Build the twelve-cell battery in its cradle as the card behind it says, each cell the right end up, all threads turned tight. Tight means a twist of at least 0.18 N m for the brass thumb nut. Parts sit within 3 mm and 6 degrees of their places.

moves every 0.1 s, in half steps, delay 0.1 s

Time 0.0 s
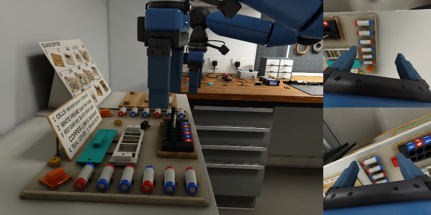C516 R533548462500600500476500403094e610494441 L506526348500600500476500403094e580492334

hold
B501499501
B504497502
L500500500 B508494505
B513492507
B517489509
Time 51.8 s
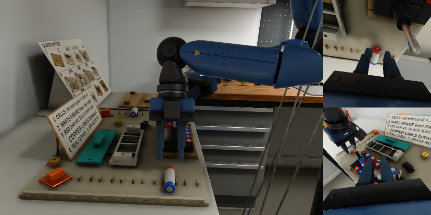C516 R516548427432534435431500572020e631502473 L510567372499594466600500497033e585508365

R499516497497500501500 L501522498
R501524498 L499528497501500503500
R500528500 L500524500
R500528500 L500516500
R500520500 L500508500
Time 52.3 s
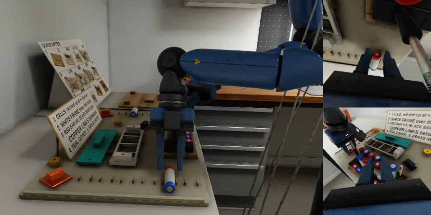C516 R516554427432533435431500572020e629503473 L510573372498594466600501497033e585508365

R500512500
hold
hold
hold
R500502500501498498510 L500500500500500500467
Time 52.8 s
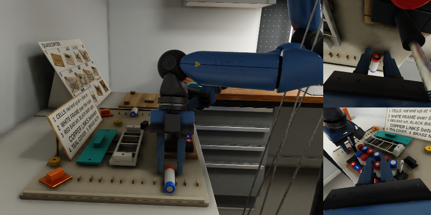C516 R516556427432533435431500572020e628503473 L510574372498594466600501497033e585508365

R500502500501498498505
hold
hold
hold
hold
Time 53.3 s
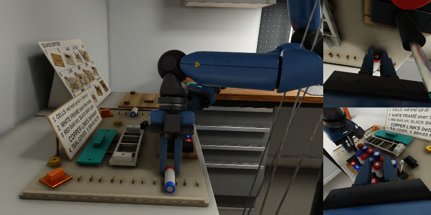C516 R516557427433534434430501572025e628503473 L510574372498594466600501497020e585508365

R502498501 L500496500
R502488501 L502480505506502501500
R499474502502498501500 L501460514514502503500
R493456505508492502500 L504424527527504505500
R487444511513484500500 L507394538539504507500
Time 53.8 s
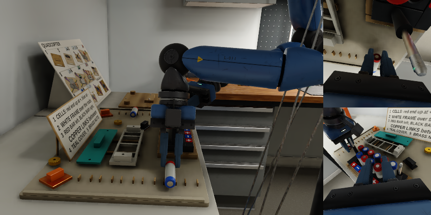C516 R516553427434535434429499571025e629503472 L510567374496596474600503496020e589508364

R478454520523474499500 L510384550551502511500
R471472530533464497508 L509388559558500515500
R461488540540460494500 L510408566560496516500
R455498546546460490500 L511430569558490515500
R453500550549464488500 L510444566557484517500
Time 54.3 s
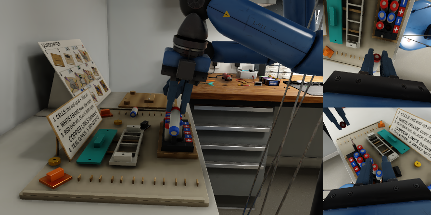C516 R509544434452552429413486548025e616506468 L513541388485597518599516500020e596508361

R455500551550468486500 L509452559557480517500
R459500548551472484500 L507462547557474517500
R458498546554476483500 L505472532555470516500
R457498547557480483500 L504484518552466514500
R457502547559486483500 L502492510548462512500
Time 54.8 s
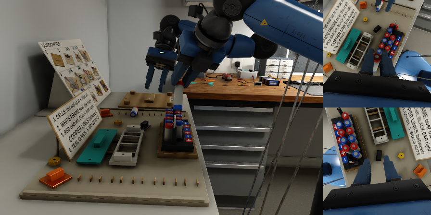C516 R495544449482589458402485510033e581507470 L515528402460569560591523535020e618505360

R454516548560492484500 L500498504546458511500
R454534548559496486500 L500500500544456507500
R460560546558500488500 L501500498538458504500
R465582540558504490500 L501502498530462503500
R472582531548504494500 L501510498522472501500
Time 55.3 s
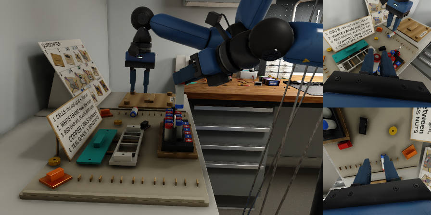C516 R484552461497600506400497500033e565502466 L515528403434542562571509570020e633499357

R479566523536504496500 L500520500513482500500
R490542515520502497500 L500544500506490501500
R496522507509500500500 L502566501
L502574501
L501568498
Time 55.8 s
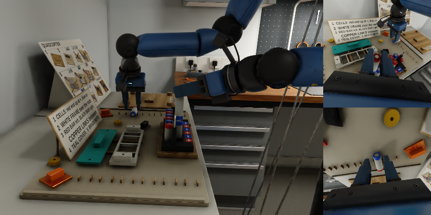C516 R479567466502594535400501503033e556498461 L515540403424534555559500581020e634499352

L501546498
L500524500
L500508500
hold
hold
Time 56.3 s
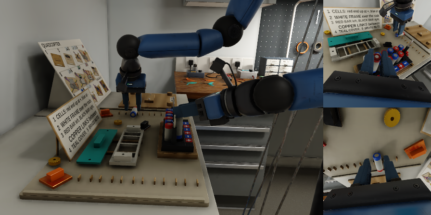C516 R480567466501594535400500503033e556498461 L515548403424535555559500581020e632500352

hold
hold
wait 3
R501506498 L503502499
R499512497498502499500 L503506499
R499522497 L501512498
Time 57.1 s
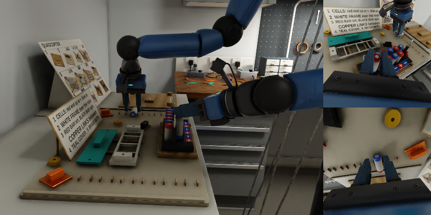C516 R480568466501594535400500503033e556498461 L515549403424535555559500581020e632499352

R500528500 L501518498
R500524500 L501522498
R498514499 L500520500
R500506500 L500516500
L500510500
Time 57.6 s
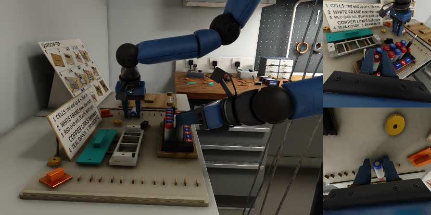C516 R479574466502594534400501503033e554497461 L515554403424534555559500581020e631500353

hold
hold
hold
R500500500500500500467 L500498500502500501510
L500498500502500501505
hold
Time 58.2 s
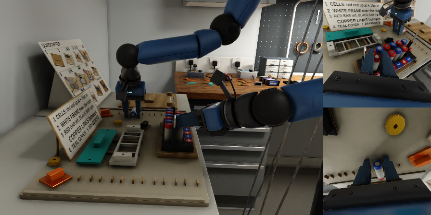C516 R479574466502594534400501503033e554497461 L515555403424534555559500581020e630500353

hold
hold
hold
R501492498496500503500 L501494498
R501480498491500504500 L501482498
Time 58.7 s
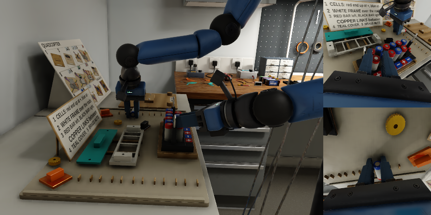C516 R480574466502594534400501503020e554497461 L515555403424534556559500581024e630500353

R500456500480500508500 L500464500496504503500
R502426501467498512500 L502448501490512506500
R502402501458500516500 L502448501481520510500
R502386501449504520500 L500464500474530515500
R506378497443506522500 L500480500467538519495
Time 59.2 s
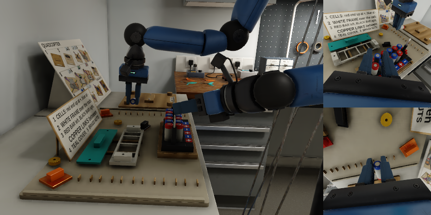C516 R480558465492599510400492504020e564502467 L515545403427535559565509575025e633499355

R515380488445510523500 L499492502464542522500
R527398476445516523500 L500498500462542521500
R542422463445518523500 L498500499462542521500
R555448452448522522500 L501500498462544521500
R564476443449526520500 L503498499463546519500
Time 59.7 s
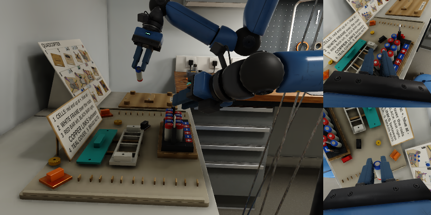C516 R486529461468587463406476524020e578506472 L515542403445546570582543536020e626502362

R569492439447530519500 L500498500463544519500
R571498438449534518500 L496500500463544519500
R570500440451538515500 L488500501462544516500
R568500441452540513500 L479500500460544515500
R558500449459538510500 L470500500460546515500
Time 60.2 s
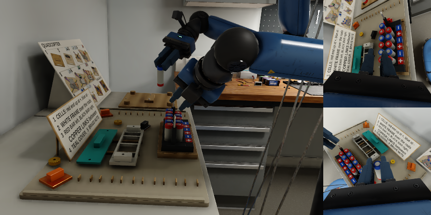C516 R506526443437552442426483565020e626504467 L513542403468566568575562476020e610507362

R548500460465536506500 L459500501461546513500
R536500471473528504500 L452500502460544511500
R523500483482518504500 L447500501459544510500
R509508491490510502500 L445502500458544507500
R502522496 L446508499459544505500
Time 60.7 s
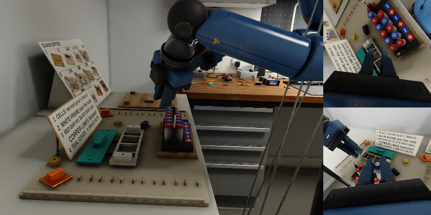C516 R517526434421535449445499584020e641497476 L503542403484584552549552431020e590508362

R500544500 L448524500460544504500
R500570500 L450548501458544503500
R500580500 L455570499457540500500
R500576500 L462586500461536497500
R500556500 L472580501470528497500
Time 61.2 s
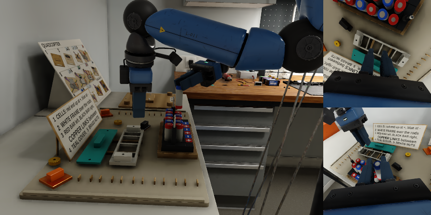C516 R517540434420534450447500585020e639498477 L489553402497598518513518403020e567504370

R500528500 L481556501478518499500
R503510499 L489532499488510501500
R503502499
hold
L501500498500500500500
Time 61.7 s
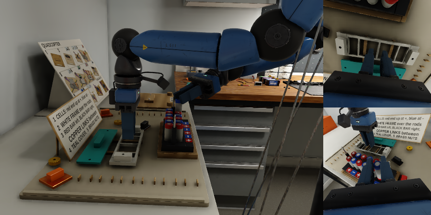C516 R517548434421534450447500585020e637499477 L484567403500600501496501400020e558500375

L500500500
hold
hold
R498502499499500502500 L500506500
R496506498 L501512498499498502500
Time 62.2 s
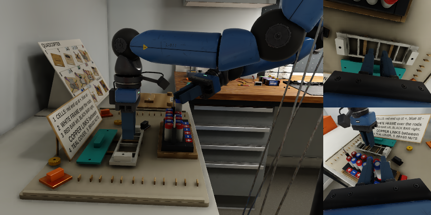C516 R517548434421534450447500585020e637499477 L484566403500600501496501400020e558500375

R496514498 L501520498
R498518499502502501500 L501528498
R500522500 L500524500
R500520500500500500500 L500514500
R500516500 L500506500
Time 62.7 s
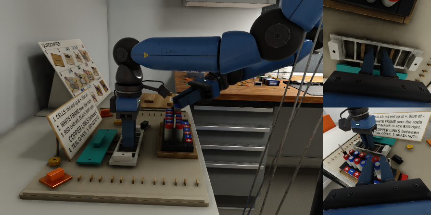C516 R516553434420533451447499585020e635500477 L484572402500600500497500400020e558500375

R502510501
hold
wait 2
R500500500500500500510 L500500500500500500480
R500500500500500500505
hold
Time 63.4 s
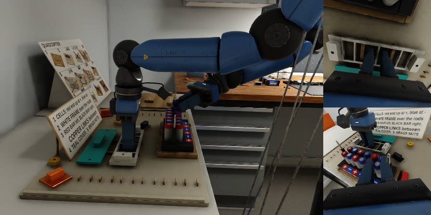C516 R516555434420534450447500585020e634500477 L484573402499600500497500400020e558500375

hold
hold
hold
R500492500501498503500 L503492504
R500480500504494505500 L509478505
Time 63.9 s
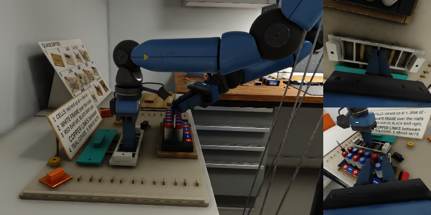C516 R516555434420533450447500585024e634500477 L484573402499600500497500400004e558500375

R500454500510488507500 L519454510
R500426500516482513500 L534428518
R502402501520476517500 L546408524
R502386501525470520500 L558400531
R498392508530468520500 L564412536499500497500
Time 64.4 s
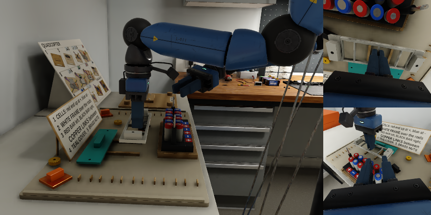C516 R516536434425532442435482573025e638499470 L492555407499600500497500400004e567503375

R491410518531468519500 L568438538
R482438534530468516520 L565468535
R476468549532468512500 L558494531
R470500561535468512500 L547510527
R466530573535468512500 L533518520
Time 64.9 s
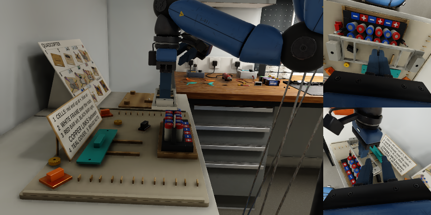C516 R513519441438539433423455545025e627503463 L508544415500600500497500400004e574505375

R463564578535468507500 L521516511
R463592578535466503500 L511508506
R467606571533468502500 L503504504
R473606560530470498500
R480590546525476495500 L500500500500502500500
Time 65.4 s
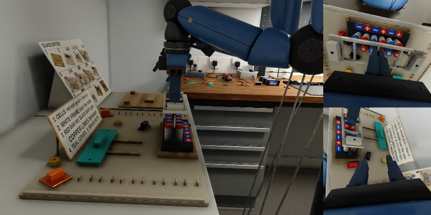C516 R503538462456558431419441502045e601508468 L513547419500600500497500400004e577506374

R488562532518484496500 L501498498
R493534517513492498500
R496514507
R500502500502500501500
hold
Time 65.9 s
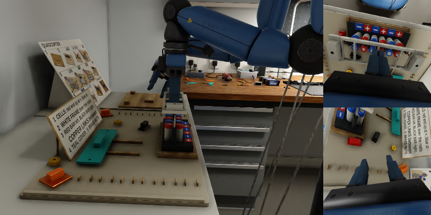C516 R500553470467569435418445483045e591508473 L513547419500600500496500400004e577506374

hold
R500500500
hold
L500500500
L500504500500498500500
L501510498
L501518498
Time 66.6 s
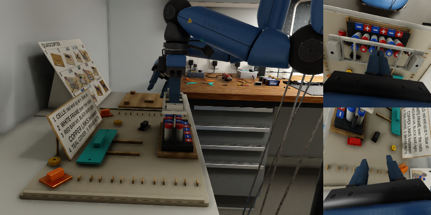C516 R500553470467569435419444483045e591508473 L513548419500600500497500400004e577506374

L500522500
L500524500
L500524500
L500524500
L500520500
